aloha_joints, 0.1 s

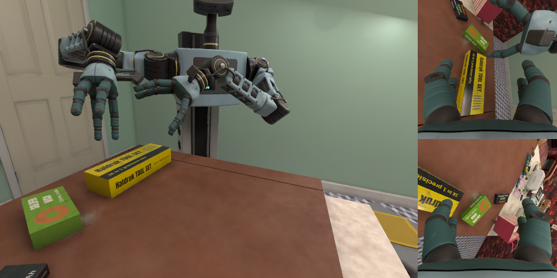R joints 67 105 -59 130 77 -63 40, 451 -416 177, 61 -9 -79, 78 -11 61, 112, tips 19 -66 131, 19 66 131, -19 66 131, -19 -66 131. L joints 54 -9 -64 98 39 -61 153, 381 -288 187, 24 -84 -48, -53 -53 66, 112, tips 19 66 131, 19 -66 131, -19 -66 131, -19 66 131. Torso joints 582. Camera 914 -361 282, -88 37 -31, 38 93 2
[0.950, -0.153, -1.124, 1.708, 0.686, -1.057, 2.673, 1.00, 0.019, 0.066, 0.131, 0.019, -0.066, 0.131, -0.019, -0.066, 0.131, -0.019, 0.066, 0.131, 1.162, 1.831, -1.022, 2.267, 1.339, -1.091, 0.696, 1.00, 0.019, -0.066, 0.131, 0.019, 0.066, 0.131, -0.019, 0.066, 0.131, -0.019, -0.066, 0.131, 0.582]

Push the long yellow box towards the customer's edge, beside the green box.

[0.952, -0.151, -1.122, 1.715, 0.689, -1.062, 2.674, 1.00, 0.019, 0.065, 0.131, 0.019, -0.066, 0.131, -0.019, -0.066, 0.131, -0.019, 0.066, 0.131, 1.162, 1.831, -1.022, 2.267, 1.338, -1.092, 0.697, 1.00, 0.019, -0.066, 0.131, 0.019, 0.066, 0.131, -0.019, 0.066, 0.131, -0.019, -0.066, 0.131, 0.582]
